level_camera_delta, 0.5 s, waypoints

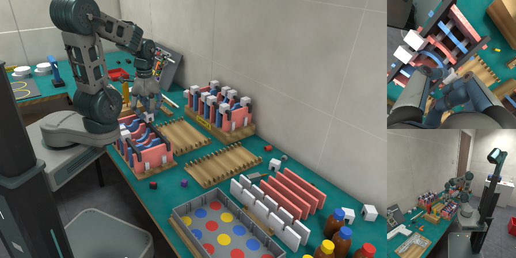R -177 551 1005, 0 100 0, 84 0 55, 31, tips 0 -24 158, -13 0 132, 0 27 158, 23 0 97. Base. Camera 699, 0 53 85, 100 -1 0

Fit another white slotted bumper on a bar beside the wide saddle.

R497514499500501501499t500501500i497500498m500500499r501500501 B500500500
